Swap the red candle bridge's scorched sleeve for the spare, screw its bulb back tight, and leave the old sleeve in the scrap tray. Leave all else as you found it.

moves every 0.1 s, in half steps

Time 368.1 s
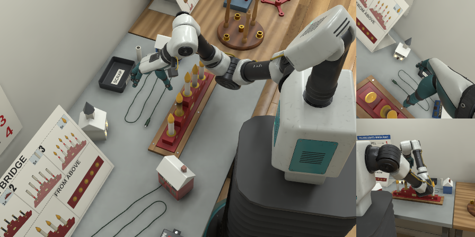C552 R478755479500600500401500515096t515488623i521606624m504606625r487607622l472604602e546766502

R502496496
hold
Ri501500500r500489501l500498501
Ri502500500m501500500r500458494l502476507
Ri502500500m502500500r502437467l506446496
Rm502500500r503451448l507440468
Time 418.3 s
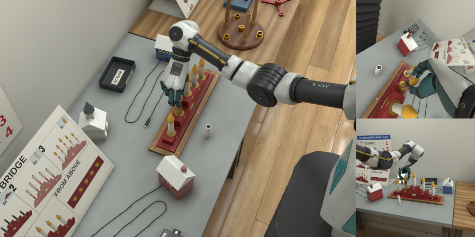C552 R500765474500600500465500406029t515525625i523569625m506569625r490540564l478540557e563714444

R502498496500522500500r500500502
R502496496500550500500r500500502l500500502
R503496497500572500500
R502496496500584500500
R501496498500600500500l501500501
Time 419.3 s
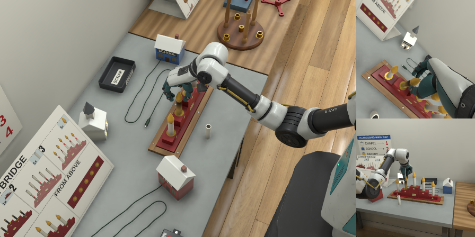C552 R500764474500600499404500530029t515525625i523569625m506569625r490540566l479539560e585742428

R500498500503628499500
R501498498501628498500
R501498498501628498500
R501498498501632498500
R501498498502630496500
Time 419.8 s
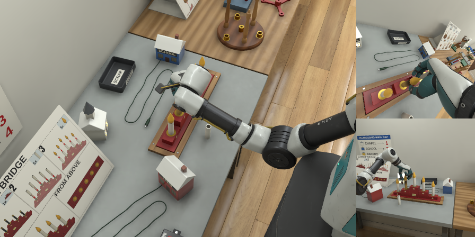C552 R500765474499600499479501598029t515525625i523569625m506569625r490540566l479539560e573741411

R499496497502630496500t500505500i500496500m500496500
R502494496502624496500m500495500
R502494496501618498500t500505500i500496500m500495500
R503494497501588498500t500505500i500496500m500495500
R503494497501546498500i500496500m500495500
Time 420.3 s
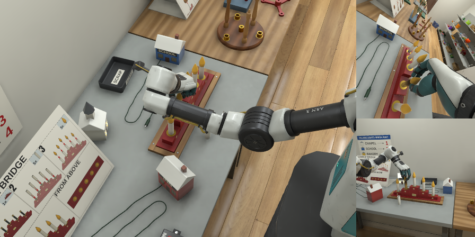C552 R500765474500600500563500577018t515530625i523563625m506563626r490540566l479539560e555724414

Rt500500499i500496500m500499500
Rt500500499i500496500m500501499
R502494496500500500500t500503499i500501500m500498499
Rt501509498i500499499m500495499r500500499l500500499
R501496498500476500500t501513497i499497498m500494498r500500497l500500497
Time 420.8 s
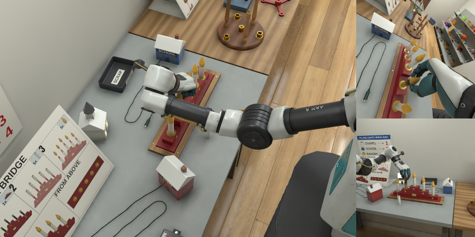C552 R500765474500600500565500576016t515531624i524562625m506562625r490540566l479539559e553723415

R501496498500436500500t501510498i499496499m500496499
R501496498500402500500t501510498m500495498r500500497l501500497
R501496498500384500500r500500497
R499496497502378501500t501512497i499495499m500494498r500500497l501501498
R499496497502372501500t501513496i499494498m499493497r500500497l500500498
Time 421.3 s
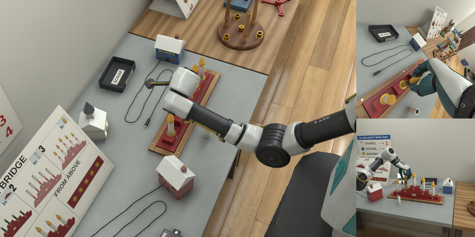C552 R500765474500600499486501599015t515532625i523562625m507561625r490540561l479540555e567737410

R499496497502370501500t501514496r500500497l500500498
R499496497502370501500l500500498
R500496496502370501500r500501498l500501498
R500496496500372500500
R498496495500372500500
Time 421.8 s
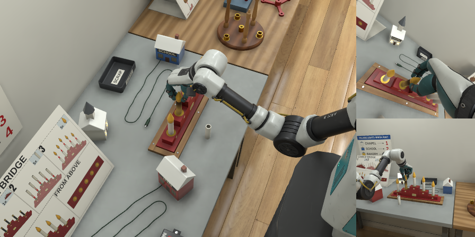C552 R500765474501600501407500537014t515532625i523561625m506561625r490541558l479541552e583744422

R498496495498370499500t500513496r500501499l500501499
R499496493498370499500
R500496494497372501500
R500496496497376501500i500496499r499501499
R500496496497390501500
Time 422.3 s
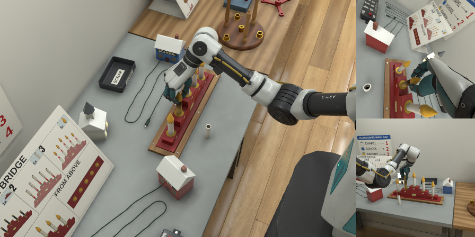C552 R500765474500600501421501438014t515531625i524561625m506560625r490542557l478542551e579732441

R500496496498404499500
R500496494498416499500
R500496494499432497500t500508498i499497499m500497499
R503496493499456497500t500501500i500499500m500499500
R503496493t499498500i500502500m500502500
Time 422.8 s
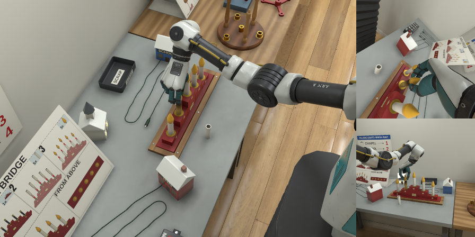C552 R500764474499600500465500406016t516530625i524561625m506561625r490542556l478542551e563715444

Rt499497500i500504500m500504500
Rt499494499i500507500m500507500r500499501l500499501
Rm500506500r501497503l500500503
Rr500499506l500499504
Rt500499500r500500504
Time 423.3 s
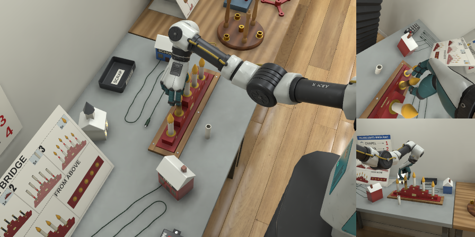C552 R500764474500600500466500406029t515524624i524568625m506568625r490540561l478541555e563714444

Rt500501500m501501500r500499503l501498504
R502496496500502500500r500500502
R502496496500524500500r500500502l501499503
R502496496500552500500r500500502
R503498497500572500500r500500502l500500502
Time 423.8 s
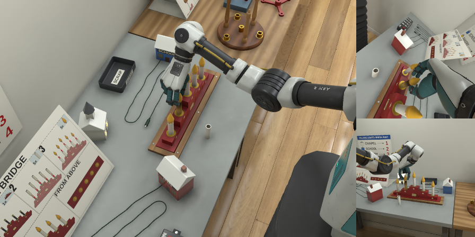C552 R500764474500600500447500415029t515525624i524568625m507569625r490540564l479539559e567719444

R503496497500584500500l500500501
R501496498500600500500r500501501
R499496497499614502500
R498498495499624502500
R498498495499630502500
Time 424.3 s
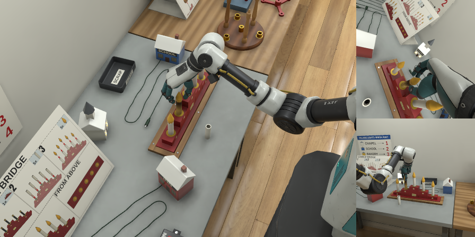C552 R500764474500600500401500488029t515525624i524568625m507569625r490540566l479539560e584737437

R499496497502628501500
R500496500502630501500
R500496500501628498500
R501498498501628498500
R501498498501630498500
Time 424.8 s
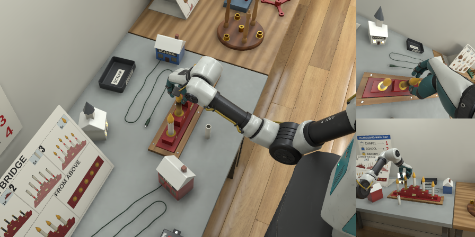C552 R500764474499600499440500580029t515525624i524568625m507569625r490541566l479539560e579744415

R501498498502630496500
R501498498502630496500
R501496498502628496500t500504500i500496500m500496500
R502496496501624498500
R502494496501620498500t500504500i500496500m500496500
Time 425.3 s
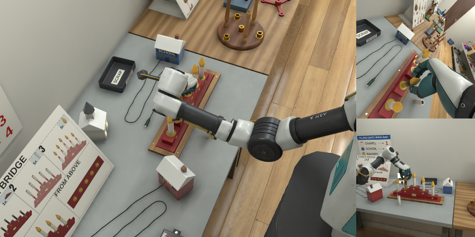C552 R500765474499600499540501592022t515528624i524565625m507565625r490541566l479539560e561732411

R503494497502590496500t500504500i500496500m500495500
Ri500496500
Rt500499500i500496500m500495500
R503496497500502500500i500496500m499500500
Ri500496500m500501500
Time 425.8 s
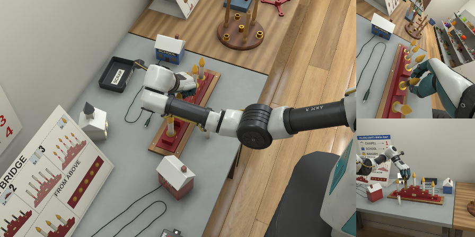C552 R500764474500600500565500576018t515527624i524559625m506561625r490541566l479539560e553723415

R502496496500502500500i500495500
R500496496500476500500t500505499i499499499m500497499
R500496496500436500500t501509498i499498498m500495498r500500497l500500498
R500498496500402500500t501507499i499499499m500496499l501500497
R502496496500384500500t500507499i499497499r500500497
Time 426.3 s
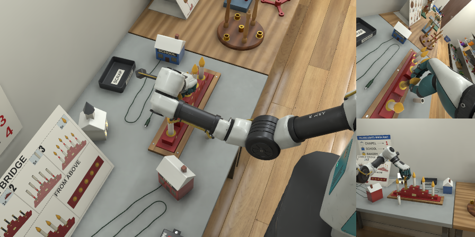C552 R500764474500600500527500596016t516529624i524560625m507561625r490540563l479539557e560731412

R500496496500376500500t500508498i499495499m499496499r500500497l501501497
R502496496500372500500t499509498m499495498r500500497
R501496498502370501500t499510497i499493498m500494498r500500497l500500498
R501496498502370501500t499511497r500500497l500500498
R500496496502372501500m500494498l500500498
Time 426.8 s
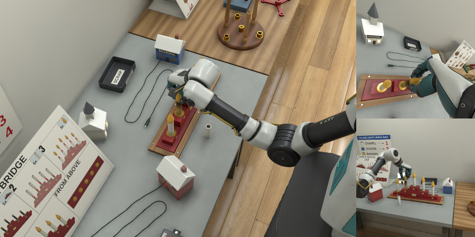C552 R500764474501600500430500571014t516530624i524559625m507560625r490540559l479540554e577743414

R500496496500370500500r500501498l500501498
R500496496497372501500t500512497l500501498
R502496496497370501500
R502496496497368501500r499501499l500501499
R502496496498370499500
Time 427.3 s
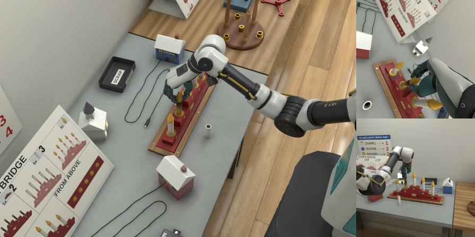C552 R500764474500600501404501474014t515530624i524558625m506560625r490542557l478541551e584739435

R501496498498372499500
R501496498498386499500r500501499
R501496498497402501500
R502496496498414499500
R503496497498434499500t499506498i499497499m500497499
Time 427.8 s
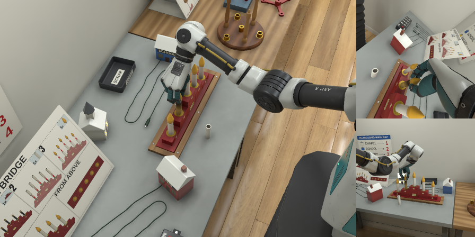C552 R500764474499600501456500410014t516530624i524558625m506560625r490543556l478542551e568720444

R503496497499462497500t499500500i500499500m500499500
Rt500498500i500502500m500502500
Rt500496500i500504500m500504500
Rt500494500i500510500m500509500r500499502l500499501
R502494496t499496500i500510500r500497503l501497503
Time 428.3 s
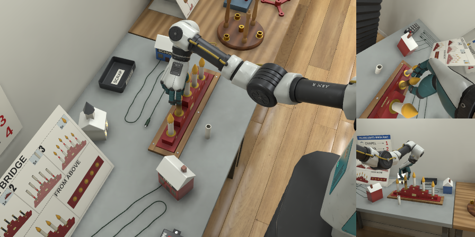C552 R500764474500600500466500406027t516524624i524566625m506567625r490542557l478541552e563714444

Rt499499500i500506500m500504500r500498506l501498505
Ri500501500m500501500r500499504l500499503
Rt500501500l500500502
R502496496500506500500r500500502l500500502
R502496496500530500500
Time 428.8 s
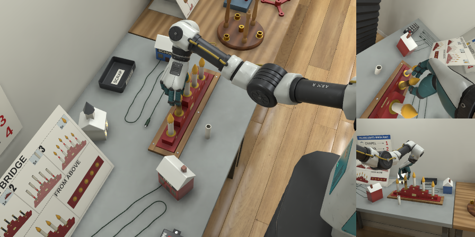C552 R500764474500600500463500407030t515524624i524569625m506569625r490540563l478539557e563714444

R502496496500558500500r500500502l501500502
R502498496500576500500r500500502l501500502
R502496496499590502500r500500502
R500498496499608502500r500500502l500500501
R500498496500622500500l500500501
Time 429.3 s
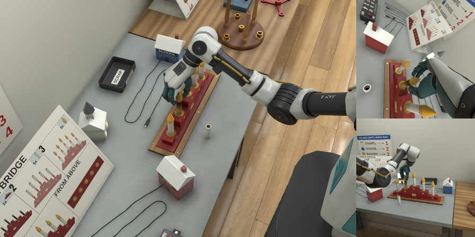C552 R500764474500600500411500455030t515524624i524569625m506569625r490540566l479539559e579732441

R498496495500628500500
R499496497500632500500
R499496497501630503500
R500498500502628501500
R500496500503626499500
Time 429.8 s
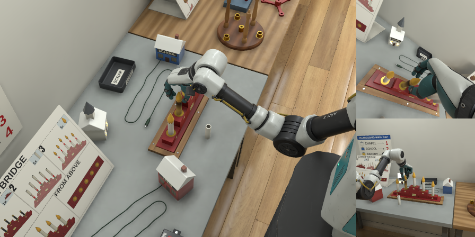C552 R500764474499600499417500556030t515524624i524569625m506569625r490540566l479539560e583744421

R500498500501626498500
R501496498501632498500
R502498496501632498500
R500496496502630496500
R501496498502626496500t500505500i500495500m500495500
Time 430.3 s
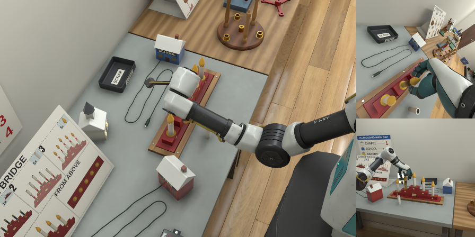C552 R500764474499600499509501600029t515524624i524569625m506569625r490540566l479539560e567737410

R501496498502622496500
R503494497501610498500t500505500i500494500m500495500
R504494495501572498500t500505500i500494500m500495500
R503492497i500494500m500495500
Rt500499500i500494500m500499500
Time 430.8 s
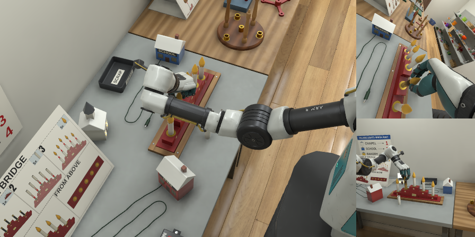C552 R500764474500600500565500576016t515530625i524560626m507562626r490540566l479539560e553723415

R502496496500502500500t500504499i499498499m500498499
R502496496t500509498i499497499m500496498r500500498l500500499
R502496496500496500500t501512497i499497498m500495498r500500497l501500497
R499496497500460500500i499496498r500500497
R499496497500422500500i499495498m499494498r500500497l501501497
